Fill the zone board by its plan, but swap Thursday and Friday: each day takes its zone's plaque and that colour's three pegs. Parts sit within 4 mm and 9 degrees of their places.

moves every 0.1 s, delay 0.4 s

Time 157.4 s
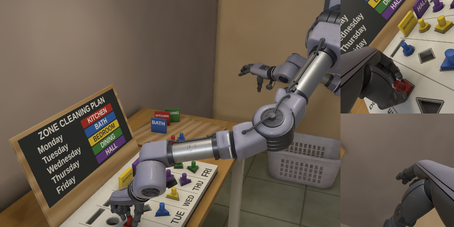C523 R596635674482573566432443546096t515488623i526605624m505606625r484606622l460602603e701627611 L473674467494600502564505423025t515473625i522432625m505433625r489460563l473461556e563595453

L513486545500505499500
L515492552500506499500
L516495554500507499500
L516497553500507499500
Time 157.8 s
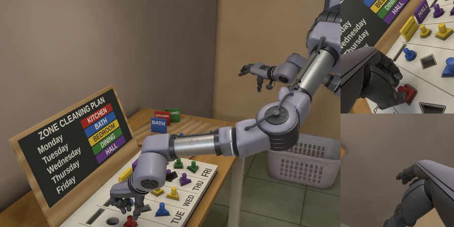C523 R596635674482573566432443546096t515488623i526605624m505606625r484606622l460602603e701627611 L473668470494600502563505423025t515473625i522433625m505433625r489460566l473462559e565592448

L515499553501507500500
L515500555501508500500
L515500556500509499500
L515500555499510499500
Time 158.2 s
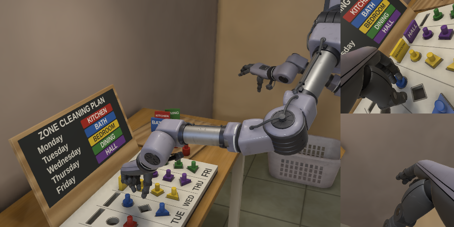C523 R596635674482573566432443546096t515488623i526605624m505606625r484606622l460602603e701627611 L480663490495600502557504418025t515473625i522433625m505433625r489460566l473462559e569595448

L515500554500510499500
L515500553500510499500
L515500553500510499500
L515500554499510499500
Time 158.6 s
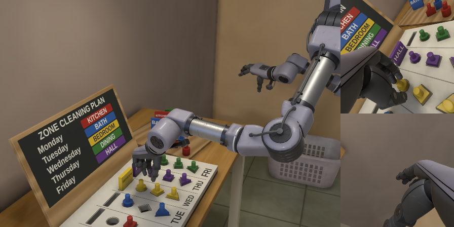C523 R596635674482573566432443546096t515488623i526605624m505606625r484606622l460602603e701627611 L486663513496600502547504412025t515473625i522433625m505433625r489460566l473462559e572607459

L515500555499511499500
L515500554500511499500
L515500553500510500500
L516500554499509500500
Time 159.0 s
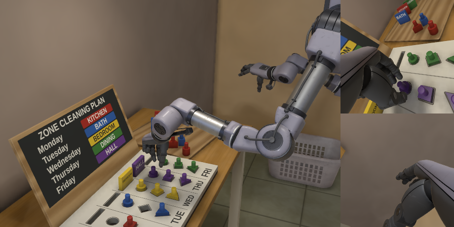C523 R596635674482573566432443546096t515488623i526605624m505606625r484606622l460602603e701627611 L492663535498600502534503406025t515473625i522433625m505433625r489460566l473462559e573617477

L516500555499509500500
L515500555500508499500
L515500554500508499500
L515501553499507500500
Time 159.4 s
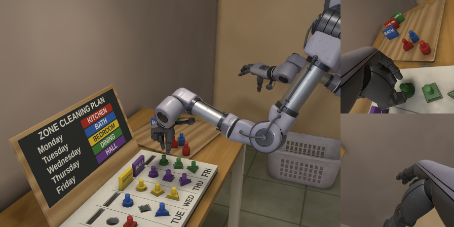C523 R596635674482573566432443546096t515488623i526605624m505606625r484606622l460602603e701627611 L498663558499600502519502402025t515473625i522433625m505433625r489460566l473462559e574623500

L515502553499507500500
L515502552500506500500
L512502544500505500500
L510504535500504500500
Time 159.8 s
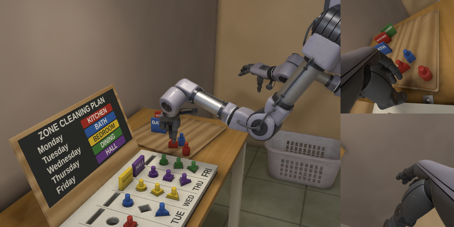C523 R596635674482573566432443546096t515488623i526605624m505606625r484606622l460602603e701627611 L505663581500600501507501400025t515473625i522433625m505433625r489460566l473462559e576621522

L507505523
L505505514500501500500
hold
L500501501
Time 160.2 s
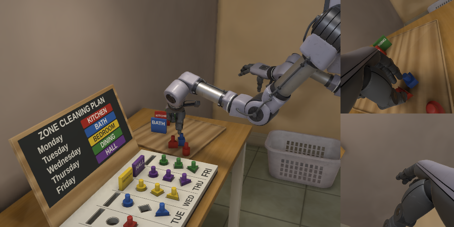C523 R596635674482573566432443546096t515488623i526605624m505606625r484606622l460602603e701627611 L511664602500600500497500400025t515473625i522433625m505433625r489460566l473462559e577616539

hold
L500500500
L500502500
L500507500
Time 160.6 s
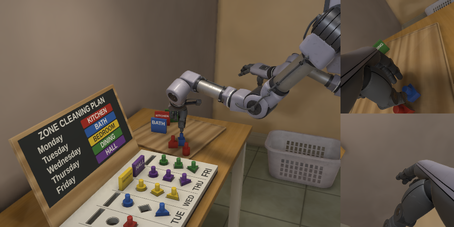C523 R596635674482573566432443546096t515488623i526605624m505606625r484606622l460602603e701627611 L513666609500600500495500400025t515473625i522433625m505433625r489460566l473462559e577613544

L500512500
L500515501501500500500
L500515501t500496500i500502500m500503500
L500512500t500494500i500504500m500505500
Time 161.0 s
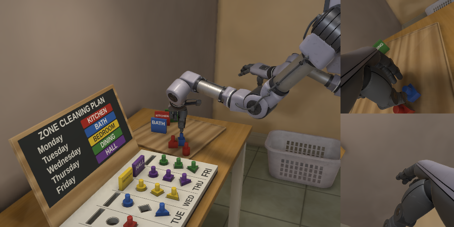C523 R596635674482573566432443546096t515488623i526605624m505606625r484606622l460602603e701627611 L513666609500600500495500400025t515473625i522433625m505433625r489460566l473462559e577613544

L500509500m500505500
L500505500t500495500i500504500m500506500
L500503500t500495500i500504500m500506500
L500501500t500495500i500504500m500506500
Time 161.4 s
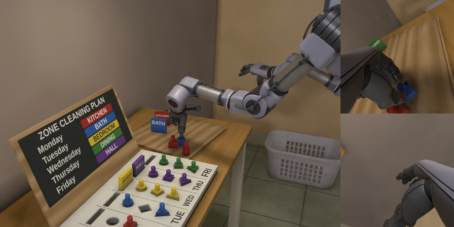C523 R596635674482573566432443546096t515488623i526605624m505606625r484606622l460602603e701627611 L513672609500600501495501400022t515472625i522434625m505434626r489460566l473462559e577613544

Lt500500499i500505500m500501499
Lt500496499i500501500m500502499
Lt501488496i500504498m500505497r500500498l500500499
Lt502482495i500505498m500508497r500500497l500500497
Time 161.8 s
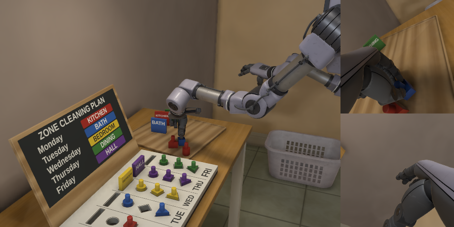C523 R596635674482573566432443546096t515488623i526605624m505606625r484606622l460602603e701627611 L513674609500600501495501400011t515466625i522439625m505441626r489460566l473462559e576613544

Lt502484495i500506498
L500497500t502486495r500500497
L500490500i499507498r500500497l500500498
L499480497l500500498
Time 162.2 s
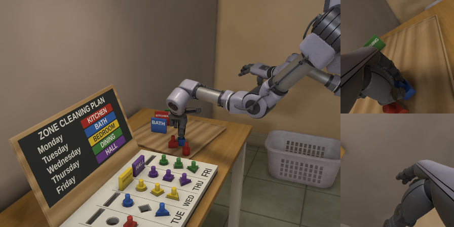C523 R596635674482573566432443546096t515488623i526605624m505606625r484606622l460602603e701627611 L513674609500600501495501400009t515465624i522440625m505442625r489460565l473462559e576613544

L498468492t501487496r500500497l500500498
L496461482l500499498
L492463469500499500500t501485495i499509497m500509496r500499497l500499498
L488471457500498500500t501483494l500499498
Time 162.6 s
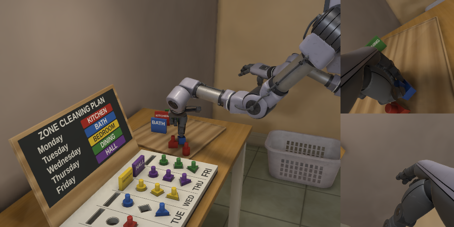C523 R596635674482573566432443546096t515488623i526605624m505606625r484606622l460602603e701627611 L513672609500600501495501400008t515464624i522439625m505442626r489460561l473462556e577613544

L487484450500497499500t501481493i499510496m500510495r500499498l500499498
L486493446r500499498
L485498445500498499500r500499499l500499499
L485499444500497500500t502481493r500499499l500499499
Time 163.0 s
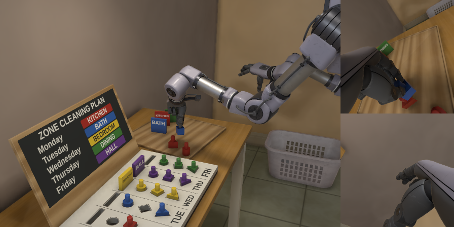C523 R596635675482573566432443546096t515488623i526605624m505606625r484606622l460602603e701627611 L511656600499600501496501400008t515464624i522440625m505442625r488459558l473461553e578616539

L486500445500496500500
L486500445500496499500
L485500445501496499500
L485500445501496500500
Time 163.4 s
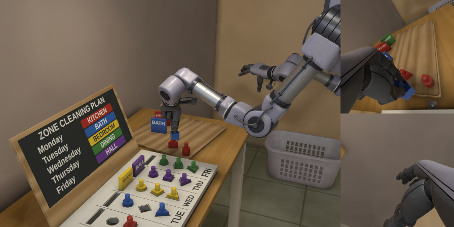C523 R596635674482573565432443546096t515488623i526605624m505606625r484606622l460602603e701627611 L505653577500600501500501400007t515464624i522440625m505442625r488458556l472460551e573620522

L486500445501496500500
L486500445501497499500
L485500445500497499500
L485500446500496500500
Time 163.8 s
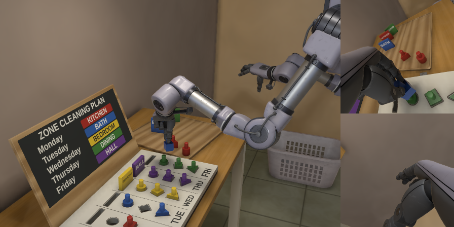C523 R596635674482573565432443546096t515488623i526605624m505606625r484606622l460602603e701627612 L499653554500600502506502400007t515464624i522440625m505442625r488458556l472460551e569620498

L486501446501496500500
L486502446501497500500
L485503445500497500500
L486506445500497500500
